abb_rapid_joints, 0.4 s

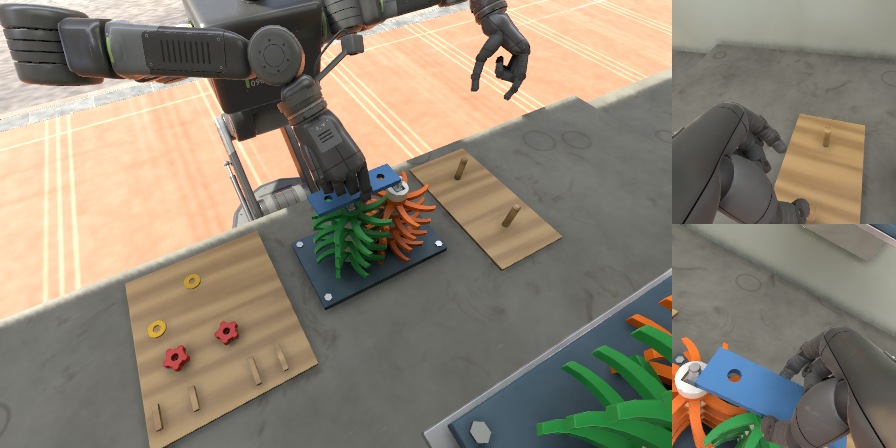R joints 132 27 -107 94 -92 59 -103, 578 -24 219, 0 26 -97, 100 1 0, 24, tips 15 20 124, 15 73 125, 6 45 62, -10 43 56, -22 42 51. L joints 136 84 -99 121 78 -75 84, 486 353 235, 29 -41 -87, -81 -58 0, 33, tips 15 -14 124, 15 -80 125, 7 -43 74, -10 -40 66, -21 -39 60. Torso joints 174. Base. Camera 905 -223 626, -54 26 -80, 46 89 -1
T_ROB_R: MoveAbsJ [132.5,26.6,-107.2,94.5,-91.8,59.4,-103.4], vmax, fine, tool0;
T_ROB_R: g_MoveTo 23.8;
T_ROB_R: Set_thumb [14.9,20.3,124.2];
T_ROB_R: Set_index [15.2,73.4,125.3];
T_ROB_R: Set_middle [6.2,44.8,62.4];
T_ROB_R: Set_ring [-10.0,42.9,55.8];
T_ROB_R: Set_little [-22.1,42.0,50.8];
T_ROB_L: MoveAbsJ [135.5,83.8,-98.8,120.8,77.6,-74.7,84.1], vmax, fine, tool0;
T_ROB_L: g_MoveTo 32.7;
T_ROB_L: Set_thumb [14.6,-13.8,124.2];
T_ROB_L: Set_index [14.6,-79.7,125.3];
T_ROB_L: Set_middle [6.6,-43.2,74.1];
T_ROB_L: Set_ring [-9.6,-40.0,66.1];
T_ROB_L: Set_little [-21.4,-39.5,59.9];
Set_torso [174.2];
Set_base [0.0,0.0,0.0];

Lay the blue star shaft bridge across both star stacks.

T_ROB_R: MoveAbsJ [132.0,21.8,-107.1,92.7,-93.2,60.0,-99.7], vmax, fine, tool0;
T_ROB_R: g_MoveTo 8.6;
T_ROB_R: Set_thumb [16.3,40.2,120.0];
T_ROB_R: Set_index [17.5,53.7,120.2];
T_ROB_R: Set_ring [-10.2,43.1,55.7];
T_ROB_R: Set_little [-21.7,42.0,50.7];
T_ROB_L: MoveAbsJ [135.5,83.9,-98.8,120.9,77.5,-74.7,84.2], vmax, fine, tool0;
T_ROB_L: g_MoveTo 32.9;
T_ROB_L: Set_thumb [14.7,-14.3,124.2];
T_ROB_L: Set_index [14.6,-79.9,125.3];
T_ROB_L: Set_middle [6.6,-43.2,74.2];
T_ROB_L: Set_ring [-9.6,-40.0,66.2];
T_ROB_L: Set_little [-21.2,-39.5,60.0];
Set_base [-0.1,0.0,0.0];
